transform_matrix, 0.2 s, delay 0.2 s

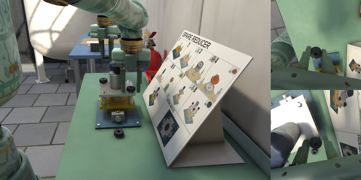R 491 -33 970, 0 -1 -100, 99 -15 0, 36. L 419 212 1013, 0 0 -100, 91 -41 0, 25. Base. Camera 420 -661 1225, 12 92 -38, 99 -13 2
right matrix: 0.148 0.989 -0.004 0.491 0.989 -0.148 -0.007 -0.033 -0.007 -0.003 -1.000 0.970; gripper: 0.036
left matrix: 0.406 0.914 0.005 0.419 0.914 -0.406 0.003 0.212 0.004 0.003 -1.000 1.013; gripper: 0.025
base: 0.000 0.000 0.000

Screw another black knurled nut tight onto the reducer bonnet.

right matrix: -0.731 0.682 0.001 0.491 0.682 0.731 -0.006 -0.033 -0.005 -0.004 -1.000 0.971
left matrix: 0.406 0.914 0.005 0.419 0.914 -0.406 0.002 0.213 0.004 0.003 -1.000 1.013; gripper: 0.000
